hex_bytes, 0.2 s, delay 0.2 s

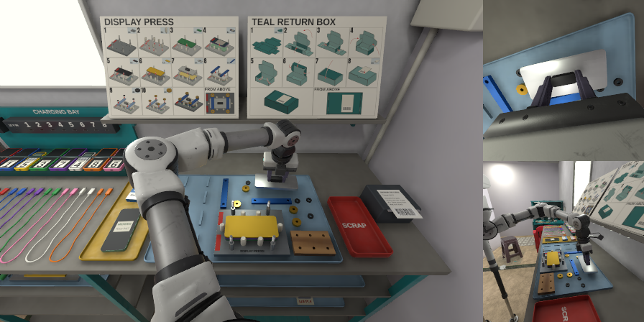R 132 501 534, 1 98 20, 100 0 -8, 44. Base. Head 0 38. Camera 562, 0 62 79, 100 0 0

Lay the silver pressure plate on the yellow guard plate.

64D7606C38087EE7D4B02800800800800800
